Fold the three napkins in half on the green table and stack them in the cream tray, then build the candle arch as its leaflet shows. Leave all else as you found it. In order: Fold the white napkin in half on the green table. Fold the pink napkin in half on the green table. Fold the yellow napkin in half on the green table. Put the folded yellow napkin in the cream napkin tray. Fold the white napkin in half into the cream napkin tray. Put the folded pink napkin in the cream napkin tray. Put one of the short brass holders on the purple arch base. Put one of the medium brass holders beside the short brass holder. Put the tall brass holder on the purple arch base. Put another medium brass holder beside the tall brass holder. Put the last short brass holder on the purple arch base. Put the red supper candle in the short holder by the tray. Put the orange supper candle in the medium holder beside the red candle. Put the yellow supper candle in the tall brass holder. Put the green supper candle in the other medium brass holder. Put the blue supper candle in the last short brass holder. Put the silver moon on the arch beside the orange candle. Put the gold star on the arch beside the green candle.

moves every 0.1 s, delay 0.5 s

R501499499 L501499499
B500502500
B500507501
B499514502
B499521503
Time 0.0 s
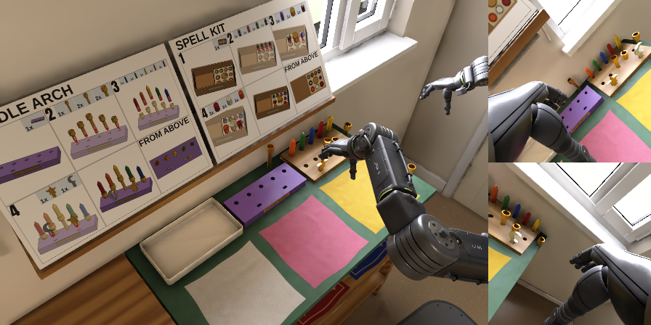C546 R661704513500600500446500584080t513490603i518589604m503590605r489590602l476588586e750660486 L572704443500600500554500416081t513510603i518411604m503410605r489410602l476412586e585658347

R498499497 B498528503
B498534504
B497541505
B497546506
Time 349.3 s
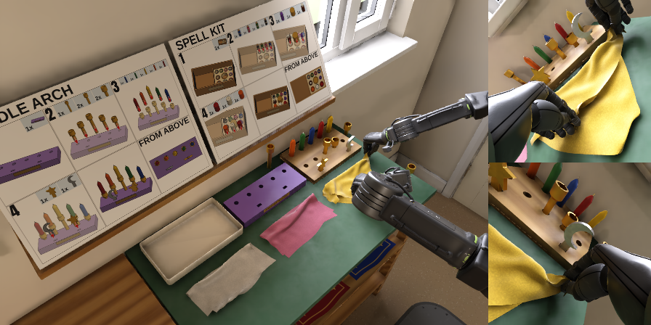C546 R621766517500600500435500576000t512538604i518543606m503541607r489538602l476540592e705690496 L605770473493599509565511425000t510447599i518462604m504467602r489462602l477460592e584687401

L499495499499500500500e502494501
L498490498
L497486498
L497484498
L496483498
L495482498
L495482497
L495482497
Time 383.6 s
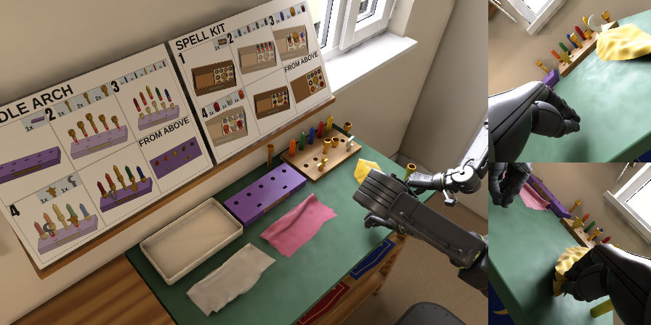C546 R643767468477596513416473547000t512538604i519542606m502541607r489538602l476540592e721698499 L608767438483596520563526427000t512465605i518457606m503458606r489458602l477457591e582677394

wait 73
R498494500500501500500 L498495499501500497500
R496489501500502500500 L495490498502501495500m500500499l500499501
R493485501500503500500 L493486498504501492500t501501500i500497500m500497500r500496500l500496501
R492484501500504500500 L492485497504502492500t501500500i500499500m500498500r500498500l500498500e484491465
R492483502500504500500 L493485498504502491500t501505500i500494500m501494500r500493500l501495500e483497461
R492483503500505500500 L493484498504502492500t501502500i500499500m501498500r500498500l500498500e484498460
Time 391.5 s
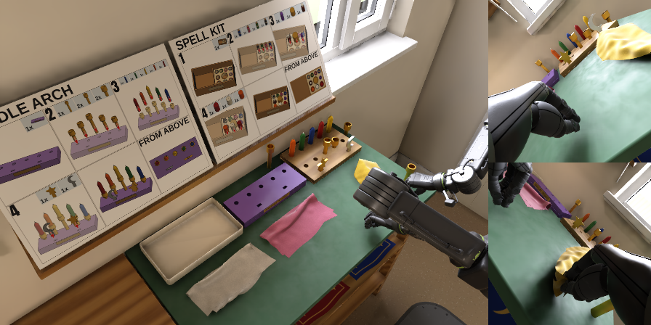C546 R642767468477596513416473547000t512538604i519542606m502541607r489538602l476540592e721698499 L608767438483597520563526427000t512465605i518457606m503458606r489458602l477457591e582677394

R492482503500505500500 L493484499505502491500t500506499i500495499m500495500r500495500l500494500e485500459
R492482503500505500500 L492484498505502491500t500502499i500499499m500499500r500499500l500498500e487500458
R492481503500505500500 L492483498505502491500t500505500i500495500m500495500r500496500l500496500e488502457
R491481502500504500500 L492483498505502491500t500503500i500497500m500497500e490503457
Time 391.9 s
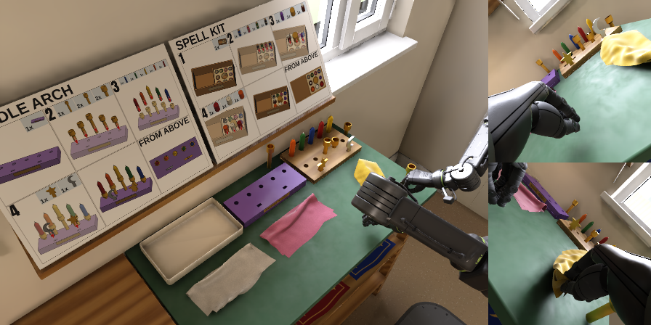C546 R640763469477596514418474551000t512538604i519542606m502541607r489538602l476540592e719695499 L606763438492597523564523427000t512465605i518455606m503456605r489456602l477454592e577673383

R491480503500505500500 L493483499505503491500t500504500i500496500m500496500r500496500l500496500e492505458
R491480503500505500500 L493485499505502490500e494507461
R492480503500505500500 L494487498506501491500t500502500i500498500m500498500r500497500l500498500e494511463
R492479503501505501500e491480496 L495489498507499491500t500502500i500498500m500498500l500498500e494516466
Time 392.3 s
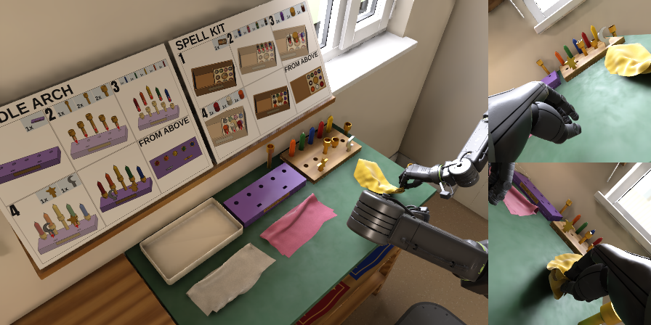C546 R638758470478597515420474555000t512538604i519542606m502541607r489538602l476540592e718693498 L604758438501596528564521426006t513470604i518452605m503452605r489451602l477449592e573673373

R492478504501504501500e490474494 L497492498508498491500m500498500e495523469
R491477504502504502500e489469492 L498494498509497491500t500502500i500498500m500498500r500498500l500498500e495527471
R491477504502504502500e489467491 L498495498509497491500e497529472
R491476504502504502500e490468490 L498496498509496491500t500502500i500498500m500498500r500498500l500498500e498529474
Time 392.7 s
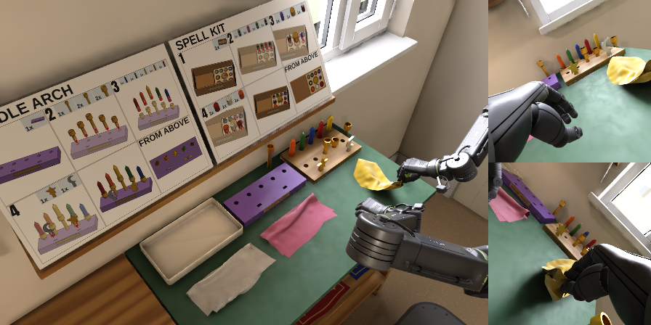C546 R634751471480597516424474559000t512538604i519542606m502541607r489538602l476540592e714687498 L602753438513593533565517426014t513474604i518447605m503447605r489447602l477445592e570675356

R492476504502504502500e492472490 L498496499509496491500e500529475
R492476504502504502500e493474490 L498496499510496491500t500502500i499498500m500498500r500498500l500498500e501528477
R492475504502504502500e494477490 L498496499510496491500r500499500e502526478
R491475504502504502500e494475488 L498496498510496491500t500502500i500498500m500498500r500498500l500498500e503523480
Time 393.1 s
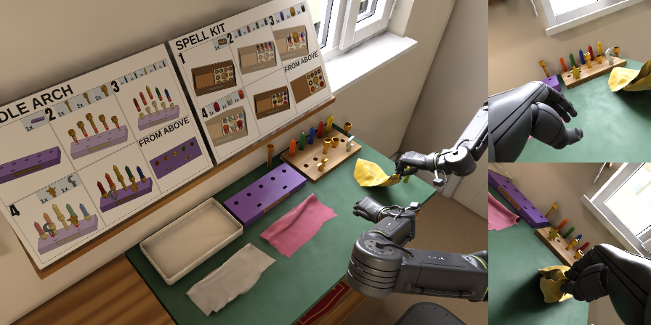C546 R632744472479596517427473562000t512538604i519542606m502541607r489538602l476540592e712681496 L601750438521589541567517428018t512476604i518446605m503445605r489445602l477443592e569681348

R491475504502504502500e493473486 L498497498510496491500m500499500r500499500
R491475504502505502500e493471484 L499497498510496491500t500502500i500498500m500499500r500498500
R492475504503505502500e495475486 L499497498509496491500i500499500m500499500
R492475504503504502500e496481488 L500496499509497491500t500502500i500499500m500498500l500498500
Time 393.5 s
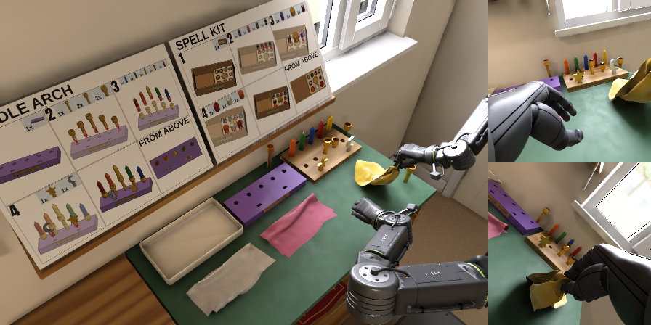C546 R628736474478595521431470565000t512538604i519542606m503541607r489538602l476540592e709669492 L600748438528581552573517434022t512478604i518443605m503443605r489442602l477441592e569692338

R493475504502504502500e497480487 L499496499509497491500
R494475504502504502500e498477485 L499496499509497491500t500502500i500498500m500498500r500499500
R495476503502503503500e499479486 L499497499509496491500m500499500
R496476502503502503500e502484489 L500497499509496491500t500502500m500499500r500498500l500498500
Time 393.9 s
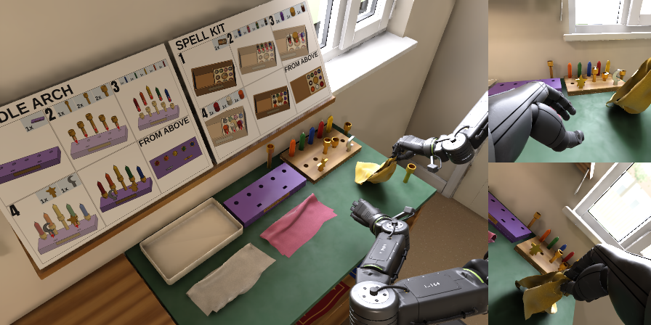C546 R625728476477594524434467567000t512537604i519542606m503541607r489538602l476540592e707662489 L599747438533572561577516438025t512479604i518441605m503442605r489441602l476440592e569697334

R497476501503501503500e504489493 L500497499509496491500i500499500m500499500
R498476501503500502500e506491494 L500497499509497491500t501502500i500499500r500498500
R499476501503500502500e507492496 L500497499508497492500m500499500
R499477501502500502500e507492495 L500497499508497492500i500499500m500498500l501499500
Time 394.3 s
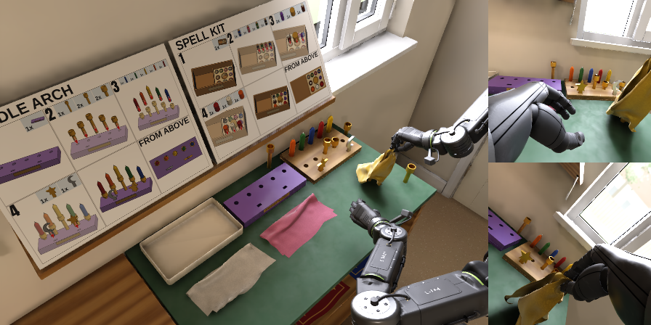C546 R622720477476593527438464570000t512537604i519542606m503541607r489538602l476540592e706655484 L599746438538562569581514443029t512481604i518440605m503440605r489440602l476438592e571700330

R500478501502500503500e506492496 L500497499508497493500i500499500m500499500e502511495
R500479500502500503500 L500497500508497493500t500501500i500498500m500499500r500499500l500498500
R500479500503500503500 L500497500507497493500m500499500l500499500e506519492
R499479500 L500497500507497493500t500502500r500498500l500499500e508524490
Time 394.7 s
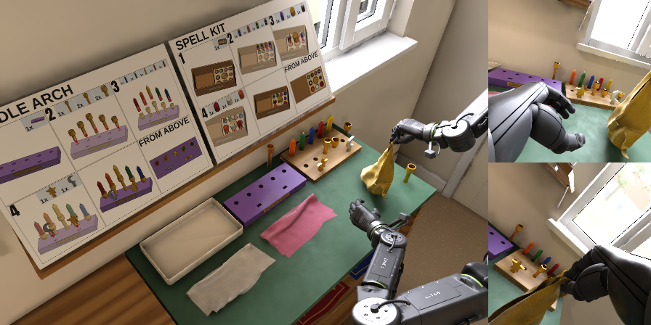C546 R620712478474592530440460569000t512537604i519542606m503541607r489538602l476540592e707650481 L599745437541550576585511448032t512483604i518438605m503438605r489438602l476436592e571702328

R499480500503500502500 L500497499507497493500m500499500l500499500e511529488
R500481500502500502500 L500497499507497493500i500499500m500499500e512529488
R500481500502500502500 L500497499507497493500m500499500l500499500e513529489
R500481501502500502500 L500498499507497493500t500501500i500499500m500499500r500499500l500499500e514528489
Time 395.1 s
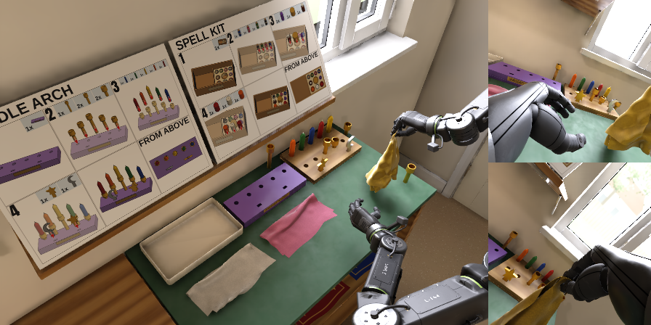C546 R620705478472590532441457568000t512537604i519542606m503541606r489538602l476540592e710647479 L598743437542540582587508452034t513484604i518437605m503437605r489437602l477435592e572705326

R500481501502500502500 L500498499507497494500i500499500m500499500l500499500e515528491
R500482500502500502500 L499498499506497494500e515526491
R501488500
hold
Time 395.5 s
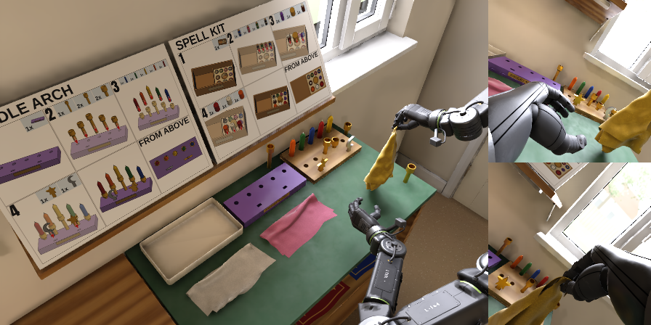C546 R619698478470588535442453567000t512537604i519542606m503541606r489538602l476540592e712644477 L598742438542528586589504455038t513486604i518436605m503436605r489435602l477434592e576716321

R501498500
R501499500 L501499500501499500500
hold
hold
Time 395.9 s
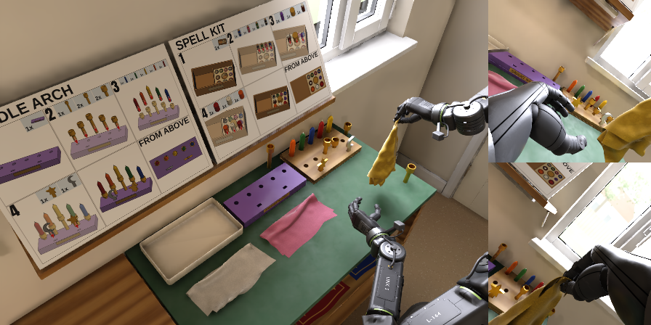C546 R619692479468587537443451566000t512537604i519542606m503540606r489538602l476540592e713643476 L598741438541520589591501458039t513486604i518435605m503435605r489434602l477433592e580722319

hold
hold
hold
R502499501 L502500500
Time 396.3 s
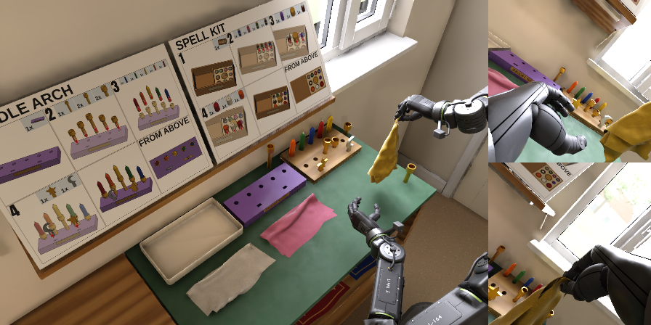C546 R618691479468587537443451566000t512537604i519542606m503540606r489538602l476540592e713643476 L597741438541518590591500459039t513486604i518435605m503434605r489434602l477433592e581725318

hold
hold
hold
hold
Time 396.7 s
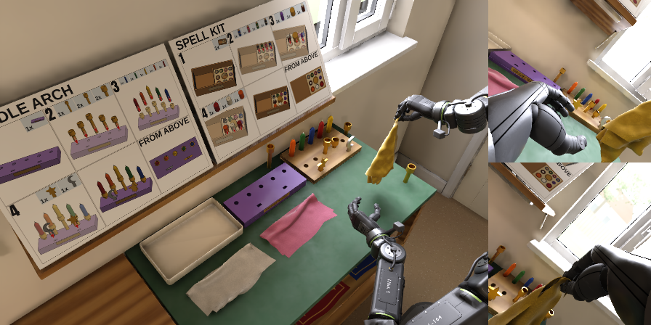C546 R618691479468587537443451566000t512537604i519542606m503540606r489538602l476540592e713643476 L597741438540517590591500459039t513486604i518435605m503434605r489434602l477433592e582725318

hold
hold
hold
hold
